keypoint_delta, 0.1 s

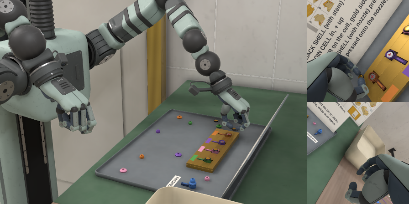R -157 374 788, 1 100 0, 83 -1 -55, 10, tips 14 23 90, 14 56 92, 6 36 62, -8 34 55. L 222 520 1106, 0 100 0, -83 0 56, 2, tips 14 -28 90, 15 -49 91, 6 -37 58, -8 -34 51. Base. Camera 549, 0 36 93, 100 1 0

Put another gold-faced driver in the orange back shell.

R500500500496500502504500497t500500500i500500500m500500499r500500500 L481500491504501497497501502t500497499i500502499m500500501r500500500 B500500500
